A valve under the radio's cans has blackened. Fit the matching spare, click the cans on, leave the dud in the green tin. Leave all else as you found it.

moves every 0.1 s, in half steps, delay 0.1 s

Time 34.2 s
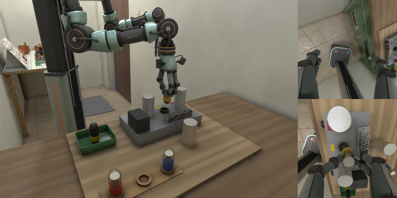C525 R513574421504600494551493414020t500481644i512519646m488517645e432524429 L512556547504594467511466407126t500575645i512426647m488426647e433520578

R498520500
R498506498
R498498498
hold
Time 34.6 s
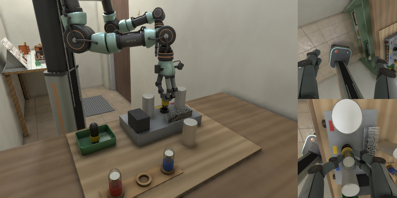C525 R513578422503600494551493414020t500481644i512519646m488517645e431524430 L513556547504594467511466406126t500575645i512426647m488426647e434520578

hold
hold
hold
hold
hold
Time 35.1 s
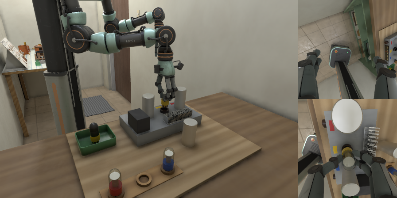C525 R513577422503600494551493414020t500481644i512519646m488517645e431524429 L512556547504594467511466407126t500575645i512426647m488426647e433520578

R498498498
hold
R498498498
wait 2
R498506498
R498514498
R498522498
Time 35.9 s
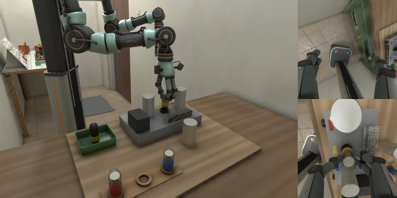C525 R513579421503600494551493414020t500481644i512519646m488517645e431524429 L512556547504594467511466407126t500575645i512426647m488426647e433520578

R498522500
R498522500
R498526498t500524489i500478491m500480492
R498528498t500528486i500475489m500478490
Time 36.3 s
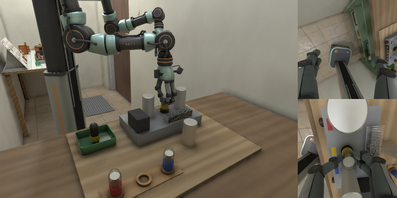C525 R513583422504600494551493414020t500481644i512519646m488517645e431524429 L512556548504594466511466407126t500575645i512426647m488426647e434520578

R495530497t500532482i500473488m500476490
R498524498
hold
hold
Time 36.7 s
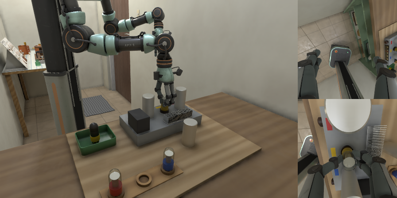C525 R513584421505600494551492414019t500482643i512519646m488517645e431524429 L512556548504594466511466407126t500575645i512426647m488426647e434520578

hold
R498514498
R498508498t500524488i500479492m500481493
R498502498t500509497i500493498m500493498
R498500498t500499500i500501500m500501500
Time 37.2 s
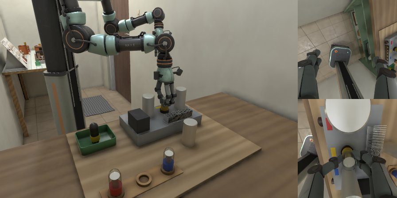C525 R513584421504600494551493414020t500481644i512519646m488517645e431524429 L512556547504594467511466407126t500575645i512426647m488426647e434520578

R498500498t500498500i500502500m500502500
Rt500498500i500503500m500503500
Rt500497500i500504500m500504500
Rt500494501i500506500m500508501
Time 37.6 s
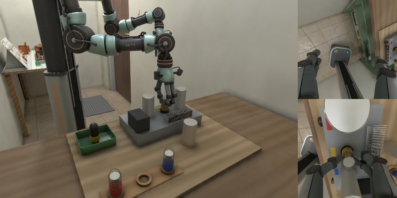C525 R513584421503600494551493414027t500478644i512523646m488520645e431524429 L512556547504594467511466407126t500575645i512426647m488426647e434520578

Rt500493501
Rt500495501
hold
R498494500t500495501i500505501m500506501
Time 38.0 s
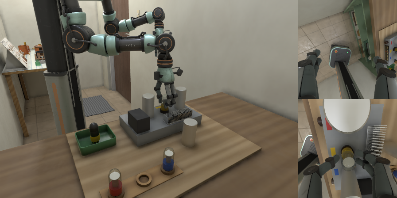C525 R513584421503600494551493414038t500472645i512527646m488527646e431524429 L512556547504594467511466407126t500575645i512426647m488426647e434520578

R498482500t500488501i500512501m500512501
R498466500m500511500
R498440498
R503420491
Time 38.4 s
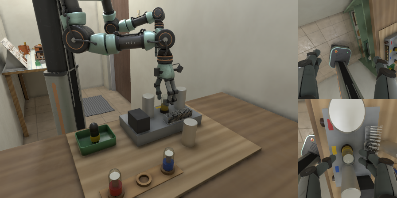C525 R513577421504600494551493414060t500461646i512538647m488538647e431524429 L512556547504594467511466407126t500575645i512426647m488426647e434520578

R516436465502500502500
R533464435
R543490415502500502500
R548502406502500502500
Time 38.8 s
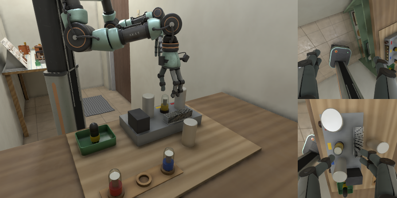C525 R519568410503600495551495414062t500460646i512539647m488539646e439521417 L512556547504594466511466407126t500575645i512426647m488426647e434520578

R546506408504500501500
R547506410504500501500
R542514417
R536524428502500500500
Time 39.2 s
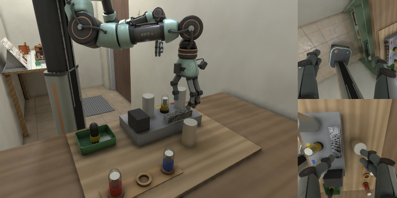C525 R529570391501600498552498414062t500460646i512539647m488539646e450513405 L512556547504594467511466406126t500575645i512426647m488426647e433520578

R522532453
R507530482
R500518498
hold
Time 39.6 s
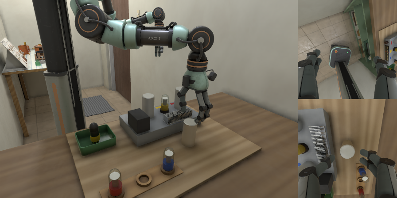C525 R532576384501600499551499414062t500460646i512539647m488539646e454510403 L513556547504594467511466406126t500575645i512426647m488426647e433520578

hold
hold
hold
hold
hold
